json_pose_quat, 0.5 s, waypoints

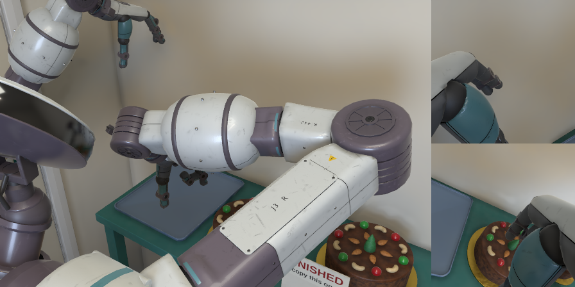R 558 35 1068, 5 -1 -100, 96 -26 5, 64, tips 24 1 153, 21 117 155, 8 54 93. L 791 345 1289, 22 -1 -98, -97 12 -22, 119, tips 22 14 152, 30 -130 154, 6 -130 154. Camera -131 -520 1726, 71 48 -52, 55 -84 -2
{"right": {"position": [0.558, 0.035, 1.068], "rotation": [0.020, 0.795, 0.606, 0.017], "gripper": 0.064, "thumb": [0.024, 0.001, 0.153], "index": [0.021, 0.117, 0.155], "middle": [0.008, 0.054, 0.093]}, "left": {"position": [0.791, 0.345, 1.289], "rotation": [0.081, -0.659, 0.744, -0.076], "gripper": 0.119, "thumb": [0.022, 0.014, 0.152], "index": [0.030, -0.130, 0.154], "middle": [0.006, -0.130, 0.154]}}

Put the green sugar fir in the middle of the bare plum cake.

{"right": {"position": [0.538, 0.052, 1.075], "rotation": [0.021, 0.801, 0.598, 0.011], "gripper": 0.068, "thumb": [0.021, -0.002, 0.153], "index": [0.021, 0.118, 0.155], "middle": [0.009, 0.054, 0.091]}, "left": {"position": [0.791, 0.345, 1.290], "rotation": [0.079, -0.660, 0.743, -0.078]}}
